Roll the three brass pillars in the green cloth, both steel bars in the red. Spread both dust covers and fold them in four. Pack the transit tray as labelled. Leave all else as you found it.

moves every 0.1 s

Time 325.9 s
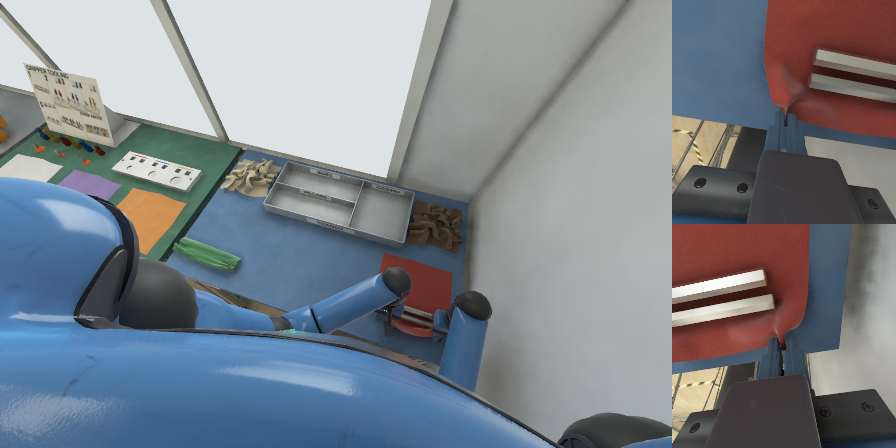C560 R580714275494598481595500469007e550652212 L537713289494598481595500469002e467652266

R503496509496500501500 L503496510496500501500
R504497510496500501500 L503497510496500501500
R503498510496500501500 L503498510496500501500
R503499510496500501500 L503499510497500501500
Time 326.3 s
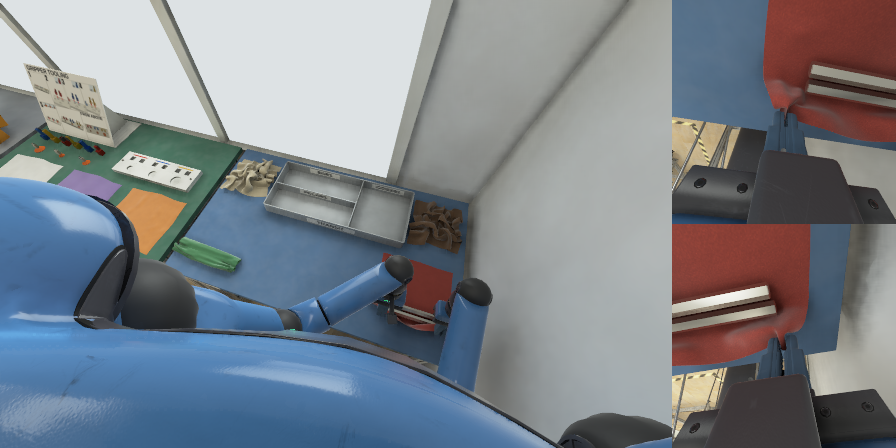C560 R582712279493597475595499469007e553653220 L538712293492597475595500469002e472651269

R503499509496500502500 L503500510497500501500
R503499510497500502500 L503500509496500501500
R503501509497500501500 L503501509496500501500
R503503509496500501500 L503503509497500502500
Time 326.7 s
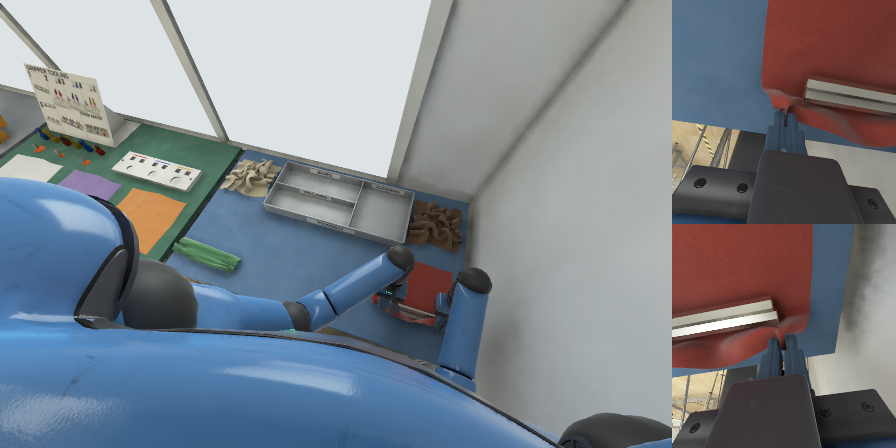C560 R583713283490595470595500470007e556653227 L539713298491595470595500469002e476650273

R503504509496500501500 L503504509497500502500
R503504508497500501500 L503504508496500501500
R502504507497500501500 L503504508496500501500
R502504508496500501500 L502504508497500501500
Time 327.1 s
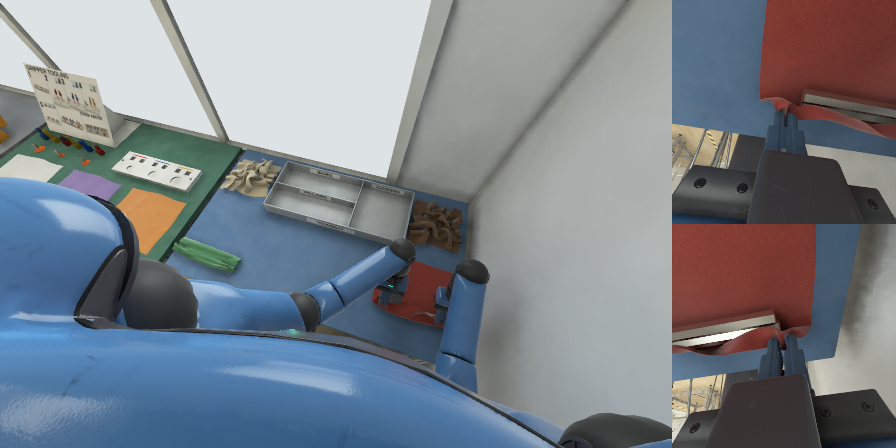C560 R584715287489593465595500470007e559653233 L541714301488593464595500469002e481648278

R502504507497500501500 L502504507497500501500
R502505506497500501500 L502505506497500501500
R502505506497500501500 L502505506498500501500
R502505506498500501500 L502505505498500500500
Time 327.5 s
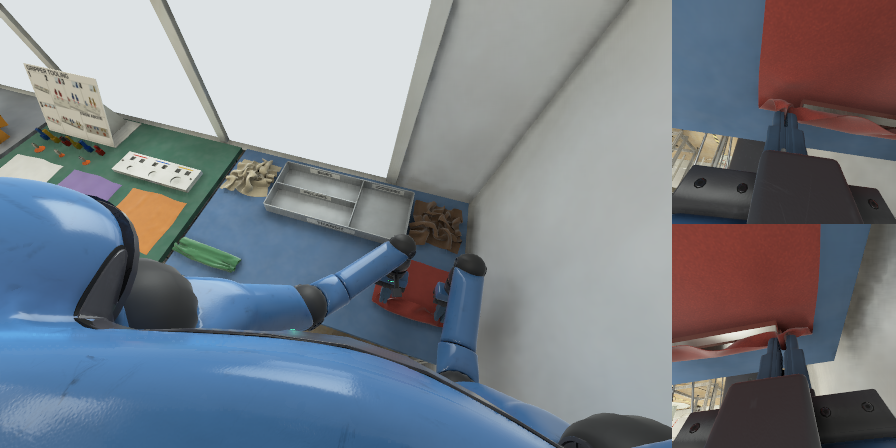C560 R585717290487591460595500469007e562653239 L541717304487591461595500469002e485645282

R502505505499500500500 L501505504498500500500
R501504503498500500500 L501504504498500501500
R500502502 L501502503
R501501502 L501501502
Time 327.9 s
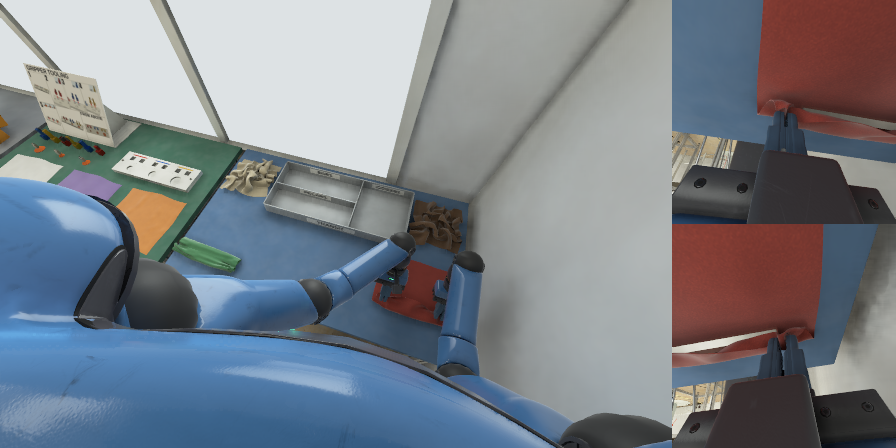C560 R586719291487590458595499469007e563652243 L542718305487590458595500469002e488644285

hold
R500500500
L499500499
hold
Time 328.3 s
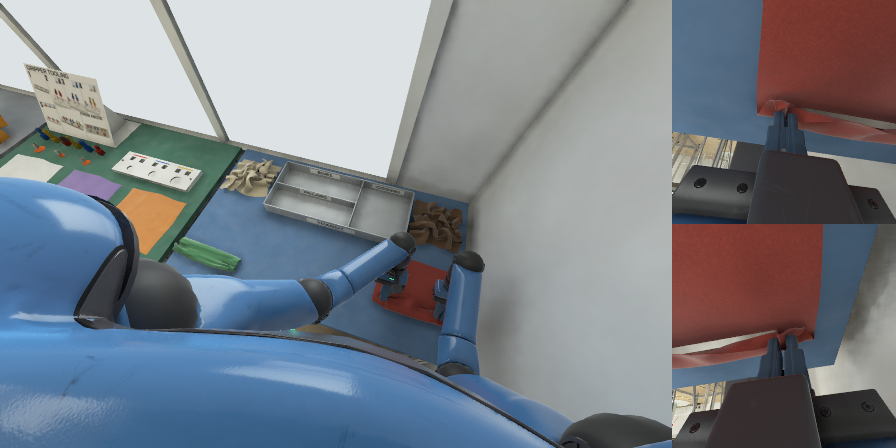C559 R586719291487590458595499469007e563652243 L542718306487590458595500469002e488643285

hold
hold
hold
hold
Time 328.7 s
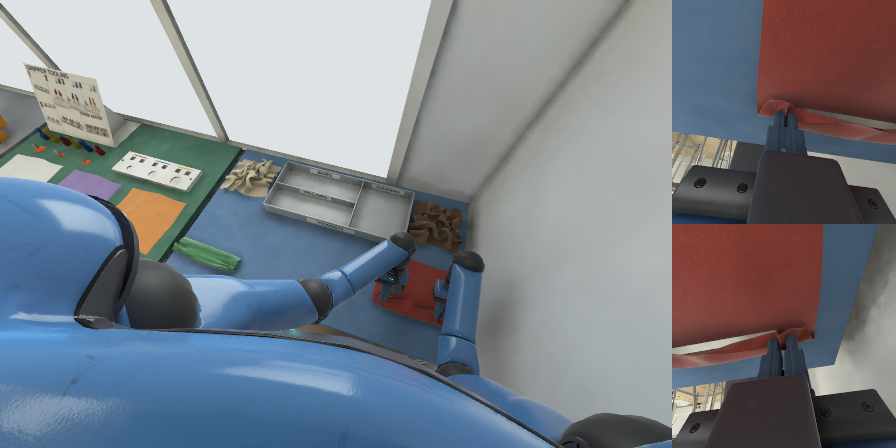C560 R586719291487590458595500469007e563652243 L542718305486590458595500469002e488644285

hold
hold
hold
hold
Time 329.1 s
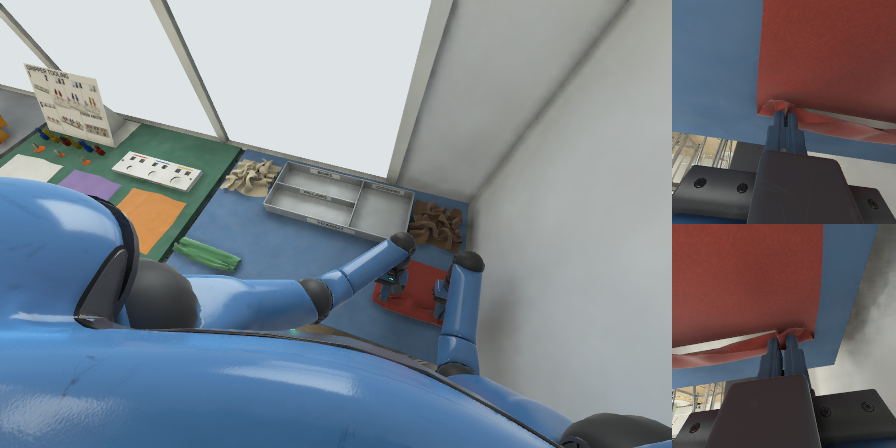C560 R586719291487590458595499469007e563652243 L542718306487590458595500469002e488644285

hold
R500501501 L501501502
R501502502 L501502503501500500510
R502502503501500500500 L499502503501500499507
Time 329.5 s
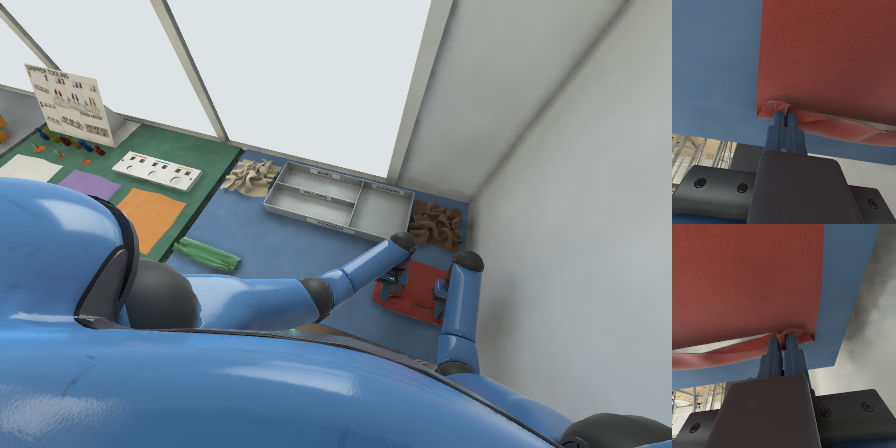C560 R586719292487590458595500469007e563652243 L542719306487590459595500469002e488643285

R503502502501500500509 L498502503501500499515
R504501501501500500500 L497501503
R504500500501500500520 L497500502500500500515
R504500499 L496500502
